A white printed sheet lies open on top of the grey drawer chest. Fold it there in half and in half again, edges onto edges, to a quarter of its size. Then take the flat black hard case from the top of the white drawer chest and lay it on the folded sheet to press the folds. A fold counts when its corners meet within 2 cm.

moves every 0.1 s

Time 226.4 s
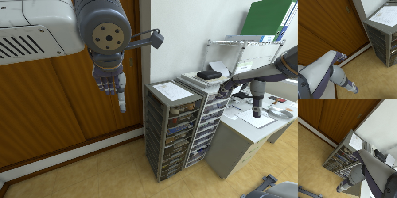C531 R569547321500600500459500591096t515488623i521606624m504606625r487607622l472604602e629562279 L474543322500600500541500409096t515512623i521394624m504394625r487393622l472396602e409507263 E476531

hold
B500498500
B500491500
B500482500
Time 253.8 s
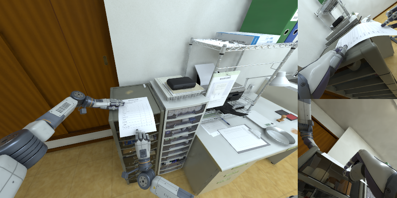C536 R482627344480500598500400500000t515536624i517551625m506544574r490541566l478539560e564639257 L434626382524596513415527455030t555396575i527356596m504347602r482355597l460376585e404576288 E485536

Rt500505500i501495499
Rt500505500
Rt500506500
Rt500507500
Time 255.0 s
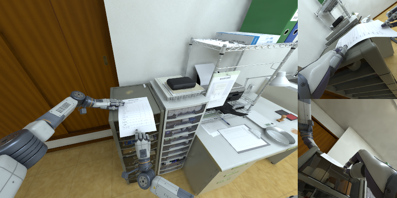C536 R482627344480500598500400500000t516539626i518551626m506544569r490540561l479540556e564639257 L434626381524596513415527455030t555396575i527356596m504347602r482355597l460376585e404576288 E485536

Rm500500497r500500497l500501498
Rm500500497r500500497l501501498
Rm500500497l500501498 Lm500510509
R500497502498500500500m500500497r500501497l500501498
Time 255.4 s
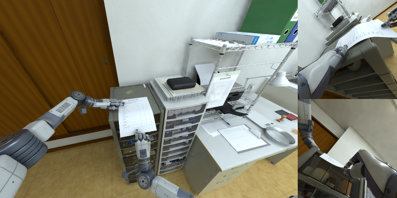C536 R482627344480500598500400500000t515539626i518551626m506544566r490540558l479541553e564639257 L434626381524596513415527455030t555396575i527356596m504347602r482355597l460376585e404576288 E485536

R500490503493500499500m500500497l500500498
R500482503488500497500m500501498l500501498 Lm500509509
R499476503484499496500r499501499
R499472504481499496500m500501499e495502481
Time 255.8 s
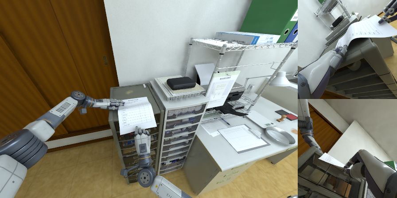C536 R482620345480518596496402518000t515539626i518551626m506545563r490542556l478542551e564640252 L434626381524596513415527455030t555396575i527356596m504347601r482355597l460376584e404576288 E485536

R499470505481498496500r499502499e490502486 Lm500509510
R499471506481498496500e485502493
R500473507481499496500e484501504
R498474508481499496500e487499523
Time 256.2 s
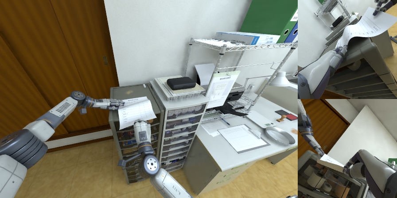C536 R482609347480544588491410543000t515540625i518551626m506545563r490543556l478542551e559640249 L434626382524596513415527455030t555396575i527356596m504346602r482355597l460376584e404576288 E485536

R497477510481499495500e491496540
R496482511480499495500e492493550
R497484512480499495500e489489554
R497486513480499495500e486486554
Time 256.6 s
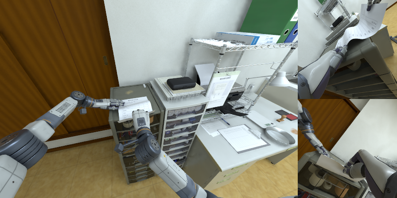C536 R481602350482566573485425565000t515540625i518551626m506545563r490543556l478542551e555638267 L434626381524596513415527455030t555396575i527356596m504346602r482355597l460376584e404576288 E485536

R496487513480500495500t502520492e483481554
R496487514480500495500e482477553 Lm500510510
R496486515480500495500e482473551
R497487515480500495500e482470548
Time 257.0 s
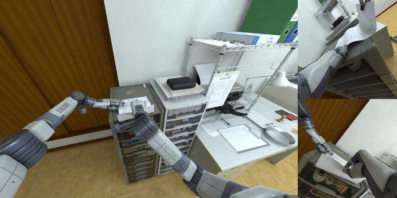C536 R480597355487584552480446582000t515541625i518551626m506545563r490543556l478542551e548629287 L434626382524596513415527455030t555396575i527356596m504347602r482355597l460376584e404576288 E485536

R496487514480500495500e483467545
R496488515480500495500e485466541
R497488516481500495500e486464538
R497489517481500495500e488463535
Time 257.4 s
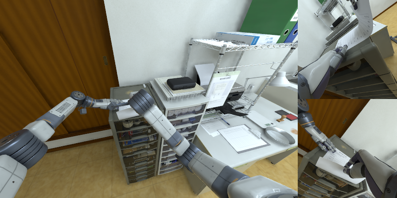C536 R479593360494596528477472593000t514542625i518551626m506545563r490543556l478542551e542616304 L434626382524596513415527455030t555396575i527356596m504347602r482355597l460376584e404576288 E485536

R496491517481500496500e490464531
R496493518480501496500e491463528
R496495519480500495500e492462525
R495497520481500495500e493463521
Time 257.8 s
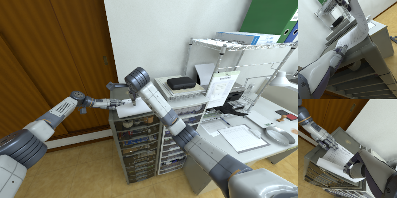C536 R478590364499600504476496597000t514542625i518552626m506545563r490543556l478542551e538601316 L434626382524596513415527455030t555396575i527356596m504347602r482355597l460376584e404576288 E485536

R495498521481500496500e493462519 Lm500509509
R495499521481500496500e492462517
R495499521481500496500e490460515
R494500523481500495500e487456513
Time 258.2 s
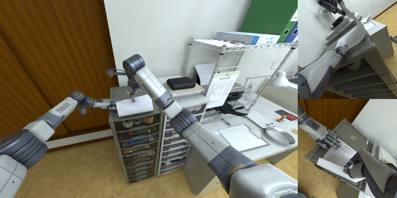C536 R476589372506596474477527594000t514542625i518552626m506545563r490543556l478542551e535585323 L434626382524596513415527455030t555396575i527356596m504347602r482355597l460376584e404576288 E485536

R494502527482501496500e483454510
R493506532486501497500e481451508
R492513538494500499500e480460502
R492519541503500501500
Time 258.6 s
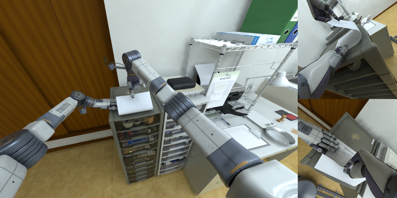C536 R473592384510591459478542588000t514542625i518552626m506545563r490543556l478542551e527567326 L434626382524596513415527455030t555396575i527356596m505347602r482355597l460376584e404576288 E485536

R491525541510500502500
R491527537512500502500e491492497
R493526532511500502500e495492498
R496520524509501502500e497496500
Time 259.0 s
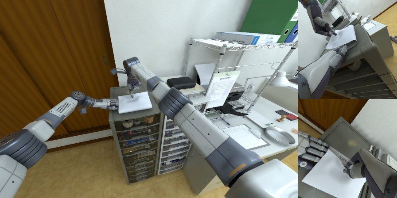C536 R470601398507596472477529593000t514542625i518551626m506545563r490543556l478542551e522560324 L434626382524596513415527455030t555396575i527356596m504347602r482355597l460376584e404576288 E485536

R498511513
R499505505
hold
hold
hold
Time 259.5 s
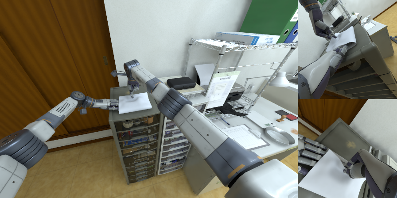C536 R469603400506597475477526594000t514542625i518551626m506545563r490543556l478542551e521561324 L434627382524596513415527455030t555396575i527356596m504347602r482355597l460376584e404576288 E485536

hold
R499501502
R499502502
hold
hold
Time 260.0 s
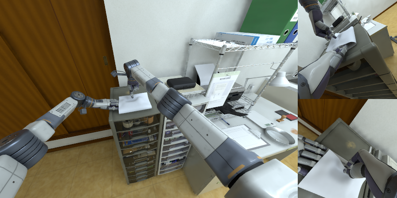C536 R469603400506597475478526594000t514542625i518551626m506545563r490543556l478542551e521561324 L434627382524596513415527455030t555396575i527356596m504347602r482355597l460376584e404576288 E485536

hold
R498507505502498500500
R496512510504498501500t502513495i501487495m500499502r500499502l500499501
R496516512507498502500t502500498i500500498m500498507r500499504l501497503e506508503
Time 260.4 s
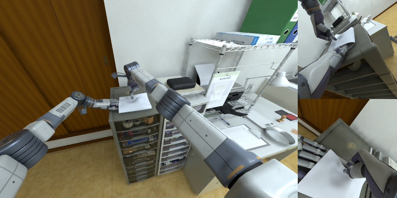C536 R468606402506597478476523594000t513541625i517551626m506544564r490542557l478541551e520561324 L434627382524596513415527455030t555396575i527356596m504347602r482355597l460376584e404576288 E485536

R497516510509499502500t501491500i498510500m500500508r501497507l501498507e521516505
R500517505512500503500t502490500i498512500m500501508r500499505l501499505e539527509
R500515499514500504500t502489501i498511500m500500506l500500503
R501513497512500504500t500495500i499505500r500500502l500500502
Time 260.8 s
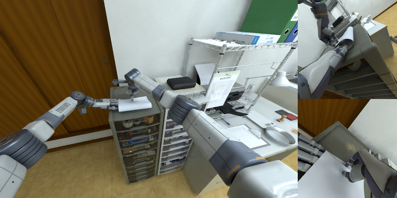C536 R468612404502600495474505597008t515531625i515563625m506544574r490541562l478539557e532569326 L434626381524596513415527455030t555396575i527356596m505347602r482355597l460376584e404576288 E485536

R500510498508500503500t500499500i500501500r500500502
R499506500i500499500r500500502
R499507501t500501500r500500502l500500501 L498505500
L495500499
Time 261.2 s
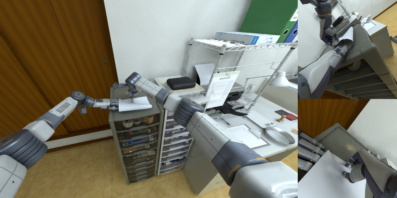C536 R467613404500600500475500597007t514531624i515562625m506543575r490541565l478539559e537574327 L434626382524596513415527455030t555396575i527356596m503347602r482355598l460376584e404576289 E485536

R500507502t501501500 L490494496498498503500
L475493486499495502500m501509508
L465495476499492501500e450497466
L471491470500488500500m500502501e445495457
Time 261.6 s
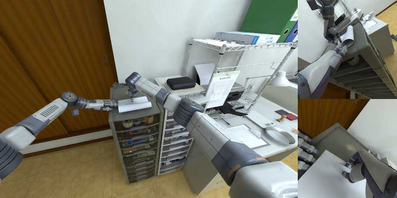C536 R467613404500600500474500597007t514531624i515562625m506543575r490541566l478539559e537574327 L424623374521597513418525448026t555396575i527356596m504355610r482355597l460376584e392575280 E485536

Rt501501500 L488484468501485499500m500502502e448489453
L505478468502483498500m500495496e455484454
L513475468502482497500m500494494
L520477472502482497500m500493493
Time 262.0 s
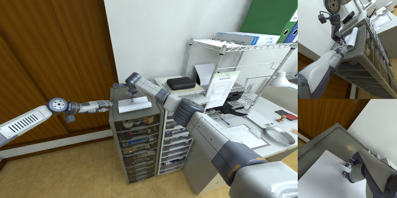C536 R467613404499600500474500597007t514531624i515562625m506543575r490541566l478539559e537574327 L426614362519596521433528431028t555396575i527356596m504351606r482355597l460376584e373569262 E485536

Rt502501501i500500501 L523480477502482497500m500495495
L529487487502484497500
L534495497501486498500
Ri500501500 L538501504501487498500
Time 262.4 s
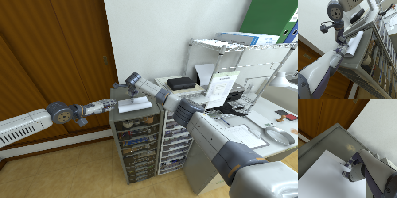C536 R467613404500600500474500597006t514532625i515562626m506543575r490541566l478539559e537574327 L438610357516595528450532420030t555396575i527356596m504347602r482355597l460376584e369559258 E485536

Rt503500500 L543503508501485499500
L547503510502483499500
L550502512503481499500
L551502512503480498500e536528536
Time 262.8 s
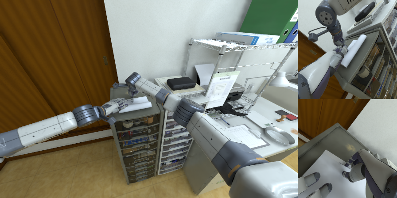C536 R468613404500600500474500597007t515531625i516562626m506543575r490541566l478539559e537574327 L457610360510594533471535411030t555396575i527356596m504347602r482355597l460376584e378568269 E485536

L550505513503480498500e542525537
Rt502500499 L547508513504481499500e547523536
Ri499500499 L539512513503483500500
L531514512503485500500
